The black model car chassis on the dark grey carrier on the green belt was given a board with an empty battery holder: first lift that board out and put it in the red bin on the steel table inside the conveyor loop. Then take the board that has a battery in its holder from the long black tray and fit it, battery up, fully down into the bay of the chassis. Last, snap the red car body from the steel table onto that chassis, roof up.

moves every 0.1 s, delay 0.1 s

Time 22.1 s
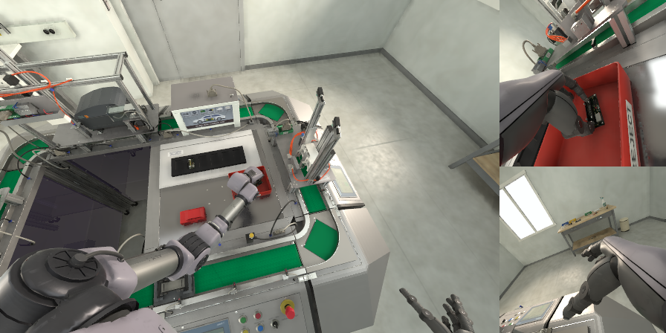C560 R619647235514552584599497485096t515488623i526605624m505606625r484606622l460602603e550636127 L508721354497599515431509428029t514484624i523423625m505455563r488457556l472460551e457650262 E536560

hold
Lt502492499i500507499
Lt500499500i500501500
Lt500501500i500499500
Lt500501500
Lt500501500i500499500
Lt500501500
Lt500505500i500496500m500500501
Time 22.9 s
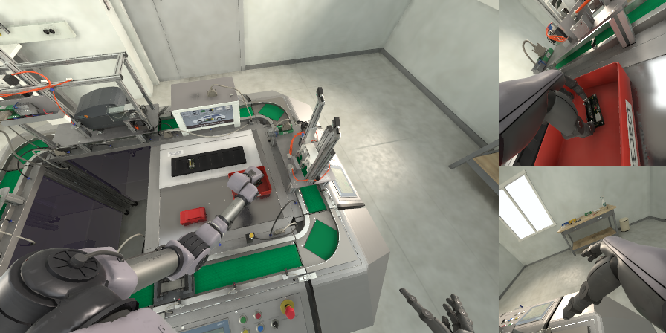C560 R619647235514552584599497485096t515488623i526605624m505606625r484606622l460602603e550636127 L508721354497599515431509428032t514486624i523421626m505455563r488457556l472460551e457650262 E536560

Lt501505500i500496500m500501505r500502505l500501504
Lt501503500m500502507r500503506
Lt501501500i500499500m500502508r500502507l500501505
L500494500m500500506r500501505l500501504
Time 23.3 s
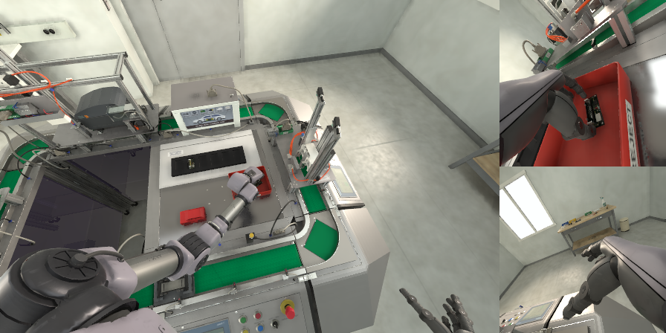C560 R619647235514552584599497485096t515488623i526605624m505606625r484606622l460602603e550636127 L508721354497599515431509428038t514490624i524418626m505456567r488459560l473461554e457650262 E536560

L500483500r500500504l500501504
L497470501501499499500m500499502l500501503
L491461502503497498500m500500501r500500502
L480464504506494496500
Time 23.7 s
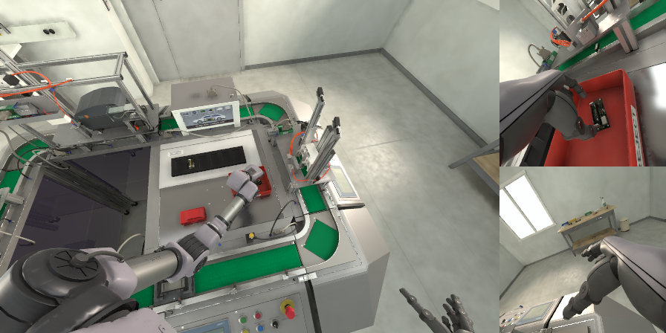C560 R619647235514552584599497485096t515488623i526605624m505606625r484606622l460602603e551636127 L507712354498599517432511427038t515490624i524417626m505456574r489460565l473462559e454652258 E536560

L470475507510491493500
L463486509512489492500
L462491509512488491500
L463493509512488491500
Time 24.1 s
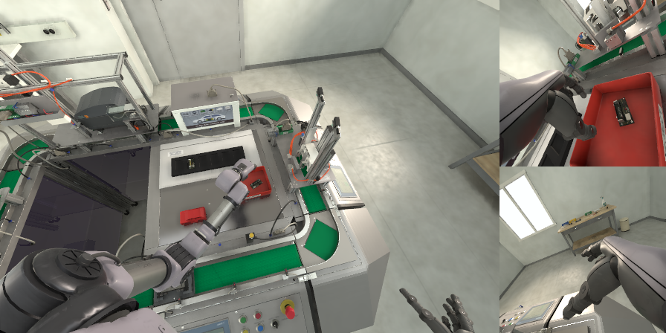C560 R619647235514552584599497485096t515488623i526605624m505606625r484606622l460602603e551636127 L495702357504595531444528422038t515490624i524417626m505456574r489460566l473462559e441654252 E536560

L462495509512487492500
L461496510510487493500
L457497512507486493500
L451499515505484493500
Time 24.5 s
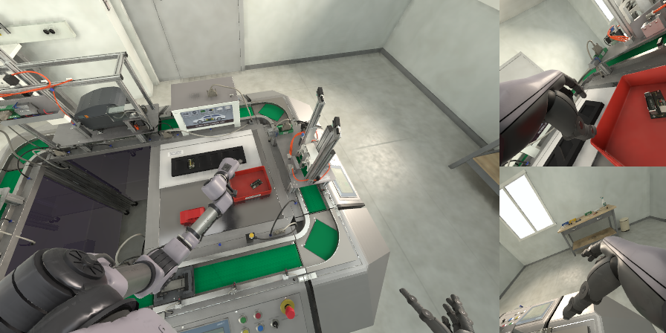C560 R619647235514552584599497485096t515488623i526605624m505606625r484606622l460602603e551636127 L479699362507589546463545418038t515490624i524417626m505456574r489460566l473462559e427654251 E536560

L447500516502483494500
L447500516500483495500
L448500516499483495500
L448502517497483496500
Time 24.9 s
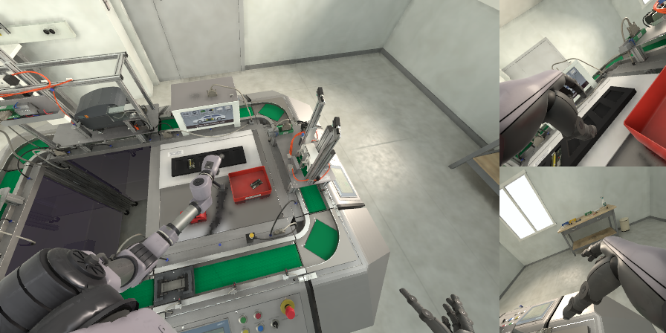C560 R619647235514552584599497485096t515488623i526605624m505606625r484606622l460602603e551636127 L459699368504587549485549414038t515490624i524417626m505456574r489460566l473462559e416651254 E536560

L450503517493483496500
L454504516490485497500
L460506515487486497500
L465507513485488498500
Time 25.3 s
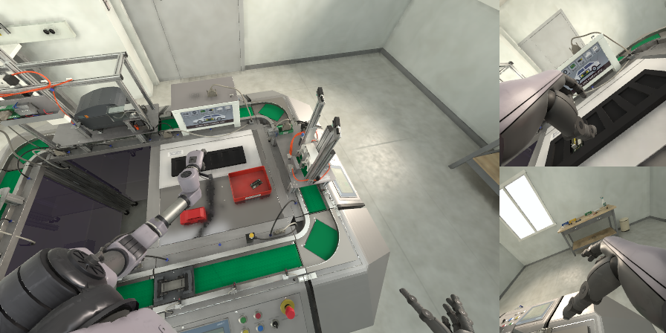C560 R619647235514552585599497485096t515488623i526605624m505606625r484606622l460602603e551636127 L438700374499591542508542409038t515490624i524417626m505456574r489460566l473462559e409647260 E536560

L468507513483489498500
L469508512483489498500
L471507512484490497500
L475506509487491498500
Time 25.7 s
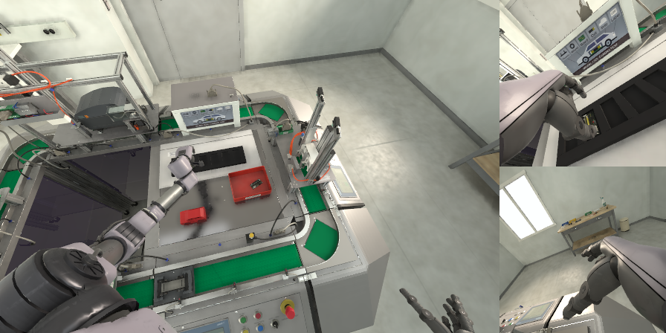C560 R619647235514552584599497485096t515488623i526605624m505606625r484606622l460602603e551636127 L424703379497598520525520405038t515490624i524417626m505456574r489460566l473462559e407644270 E536560

L479504508490493499500
L485503505492495499500
L492502503495497499500
L496501502498498500500
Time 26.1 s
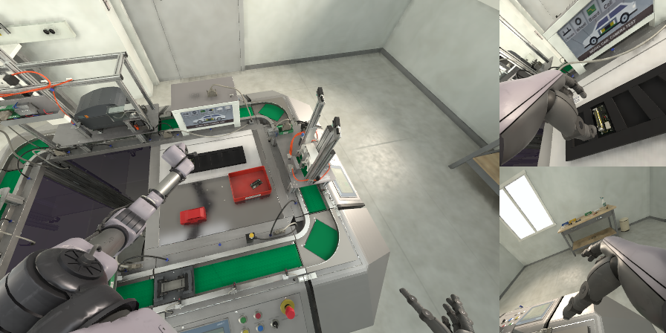C560 R619647235514552584599497485096t515488623i526605624m505606625r484606622l460602603e550636127 L415706382500600503536503407038t515490624i524417626m505456574r489460566l473462559e408640279 E536560

hold
hold
hold
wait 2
L501509499t501498500i500503500
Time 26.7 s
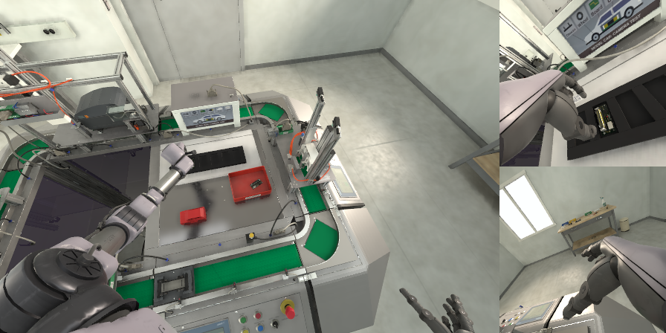C560 R619647235514552584599497485096t515488623i526605624m505606625r484606622l460602603e550636127 L414706382499600502537502407038t515490624i524417626m505456574r489460566l473462559e408640279 E536560

L502519499t501496500i500505500
L503523499t500496500
L501519500t500501500i500501500
L500515500t500496500i500505500r500500499
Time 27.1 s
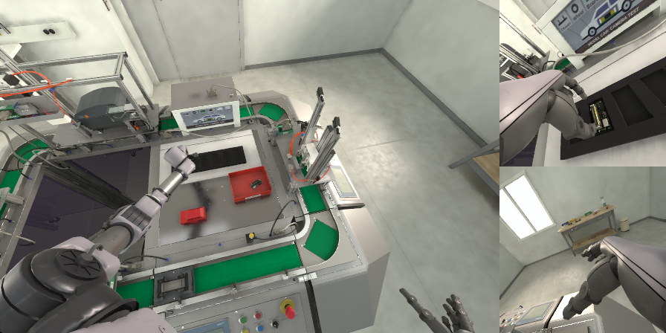C560 R619647235514552584599497485096t515488623i526605624m505606625r484606622l460602603e550637127 L415713382500600502537502407032t515487624i523422626m505456574r489460566l473462559e413641280 E536560

L500513500t500501500i500501500r500501500
L500510500t500499500i500501500r500501500
L500506500t500499500i500498500r500500501
L500504500r500499500
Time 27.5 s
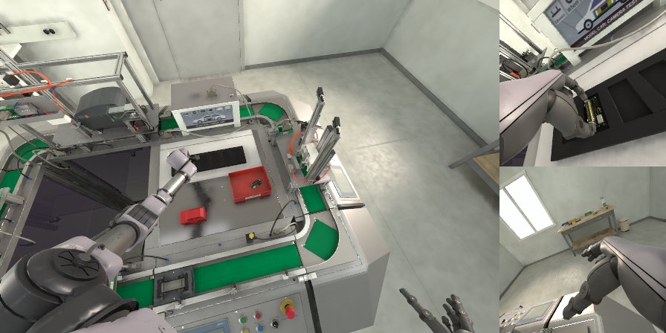C560 R619647235514552584599497485096t515488623i526605624m505606625r484606622l460602603e550637127 L415718382499600502537502407032t515487624i523423626m505456574r489461566l473462559e416642281 E536560

Li500498500
hold
Lt500497500
Li500501500
Lt500492499i499507499m500500499r500500499l500500499
Lt501486498i499512498m500500497r500500497l500500497
Lt501484498i499514498
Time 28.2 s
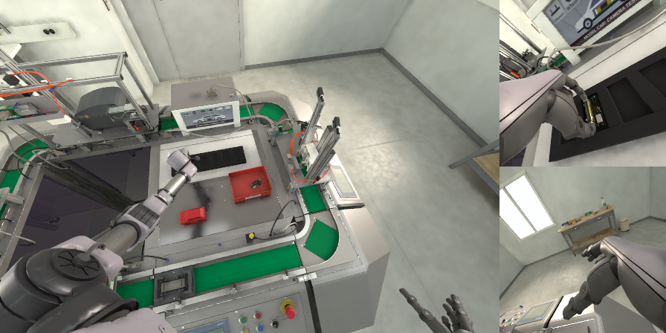C560 R619647235514552584599497485096t515488623i526605624m505606625r484606622l460602603e551637127 L415718382499600502537502407030t514485624i523424625m505456573r489460565l473462558e417642282 E536560

L500501499t502485498i499514498m500500497r500500497
Li499515497m500500497r500500497l500500498
Lm500500497l500500498
L500500500m500500497r500500497l500500498
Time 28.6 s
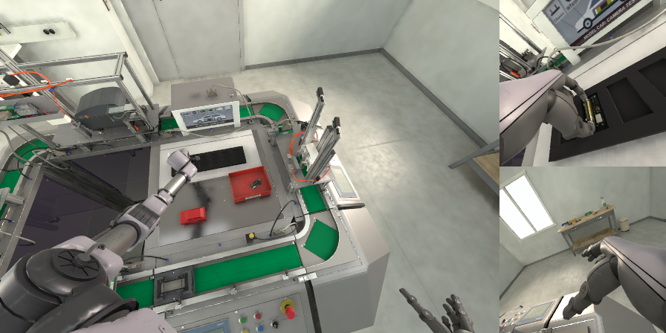C560 R619647235514552584599497485096t515488623i526605624m505606625r484606622l460602603e551636127 L415718382499600502537502407029t514485624i523425625m505456569r489460561l473462555e417642281 E536560

L500497500m500500497r500499497l500499498
L500492500
L500488500m500500497r500499497l500499498
L500482500
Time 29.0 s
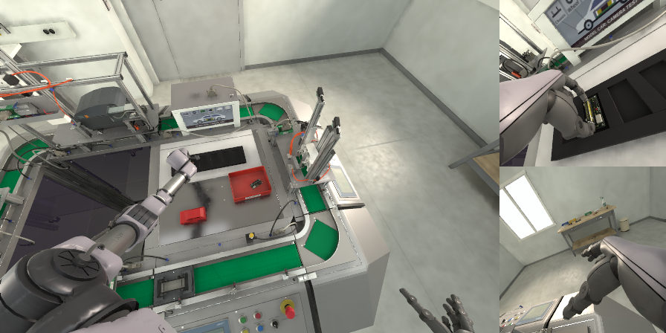C560 R619647235514552584599497485096t515488623i526605624m505606625r484606622l460602603e551636127 L415716382499600502537502407029t514485624i523425625m505456566r488459558l473461553e415642281 E536560

L500478500
L500476500t503485498m500499498r500499499l500499499
L501477498501500500500
L505480491507497499500
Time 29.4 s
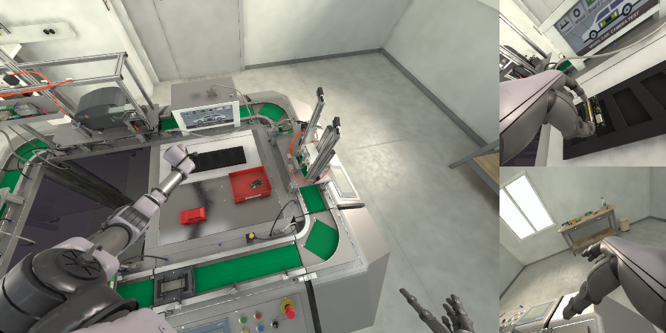C560 R619647235514552585599497485096t515488623i526605624m505606625r484606622l460602603e551636127 L415706381499600503537503407030t514485624i523425625m505455563r488458556l472460551e408640278 E536560

L509485483513494498500
L512492477515492497500
L513493478516492497500
L512494479517492497500
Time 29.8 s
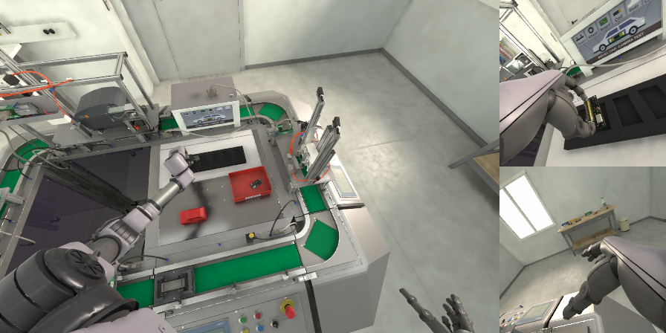C560 R619647235514552584599497485096t515488623i526605624m505606625r484606622l460602603e551636127 L419701375501598520545518413030t515485624i523425625m505455563r488457556l472460551e403642269 E536560

L513494477517492497500
L515494474516491496500
L518494471514489495500
L521494467509487492500
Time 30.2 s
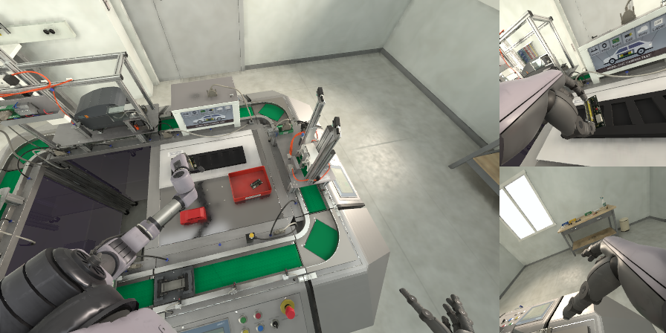C560 R619647235514552584599497485096t515488623i526605624m505606625r484606622l460602603e550637127 L425697365500590544559536427030t515485624i523425625m505455563r488457556l472460551e404647254 E536560

L523493463504486490500
L524493462500485489500
L524493462498485490500
L526492462497484490500
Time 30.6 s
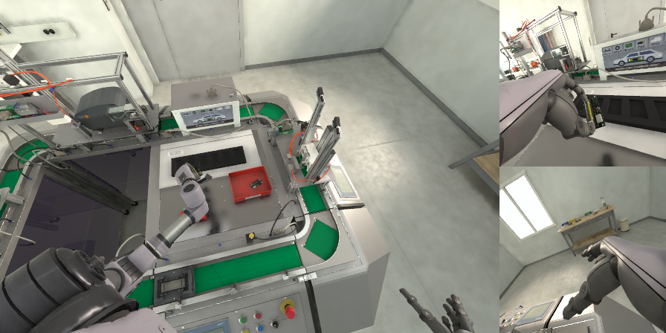C560 R619647235514552584599497485096t515488623i526605624m505606625r484606622l460602603e550637127 L435694349503588547577528443030t515485624i523425625m505455563r488457556l472460551e413651241 E536560

L525492462496484491500
L523491466494485493500
L521492470494486495500
L518493476495489496500
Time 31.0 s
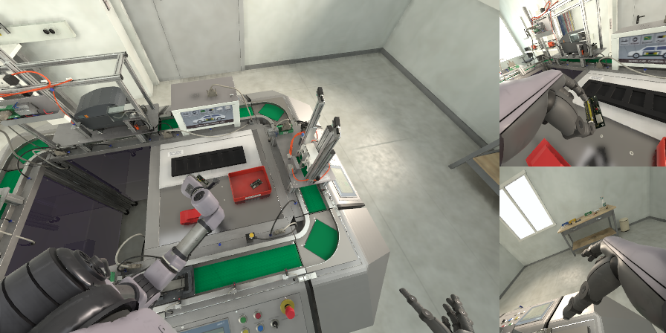C560 R619647235515552584599497485096t515488623i526605624m505606625r484606622l460602603e550637127 L444690335503591542590516460030t515485624i523425625m505455563r488457556l472460551e428654232 E536560

L514495481495491497500
L508497488497494498500
L505498494498497499500
hold
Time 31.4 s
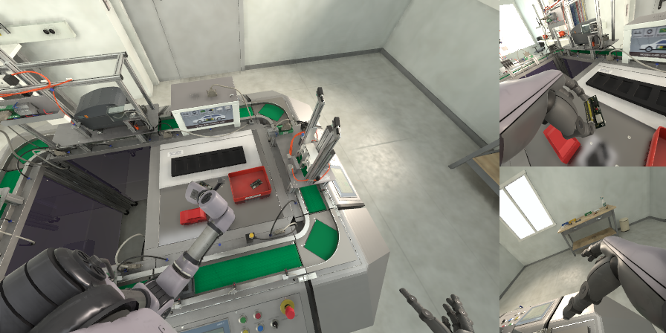C560 R619647235514552584599497485096t515488623i526605624m505606625r484606622l460602603e550637127 L448689328502592538594511468030t515485624i523425625m505455563r488457556l472460551e435654229 E536560

hold
L500500500
hold
B499499501
B497495507
B494488519
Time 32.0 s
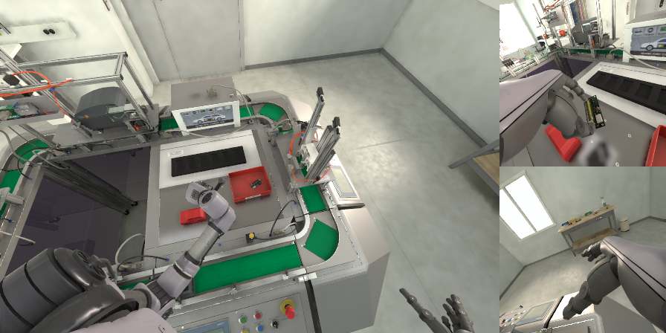C560 R619647235514551585599497485096t515488623i526605624m505606625r484606622l460602603e551636127 L448689328502592538594511468030t515485624i523425625m505455563r488457556l472460551e435654228 E536560

B490480534
B487472548
B484465558
B481458568
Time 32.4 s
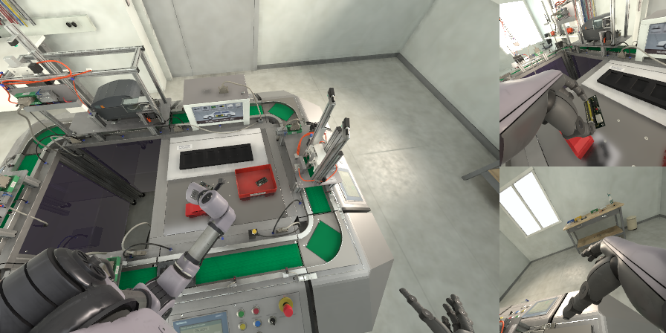C560 R616649238511551585599497488096t515488623i526605624m505606625r484606622l460602603e555639127 L443691325501593538595511471030t515485624i523425625m505455563r488457556l472460551e434657223 E536560

B479455573
B479453577
B479453578
B480455575
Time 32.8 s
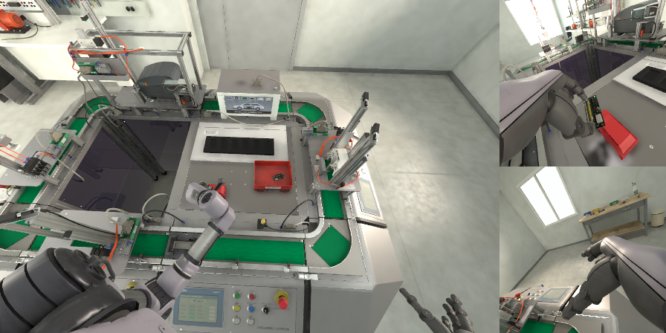C560 R619648237511552585599497489096t515488623i526605624m505606625r484606622l460602603e558638126 L444690322501593538596510472030t515485624i523425625m505455563r488457556l472460551e436655219 E536560

B481458570
B483464561
B486469551
B489477538
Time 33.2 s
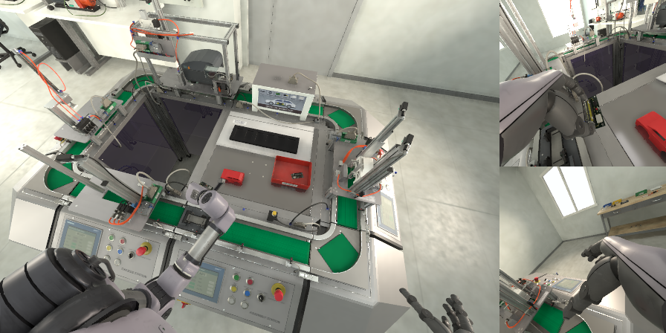C560 R616648237512552585599497487096t515488623i526605624m505606625r484606622l460602603e553638127 L443690325502593538595510471030t515485624i523425625m505455563r488457556l472460551e433655224 E536560

B493486524
B497495510
hold
hold
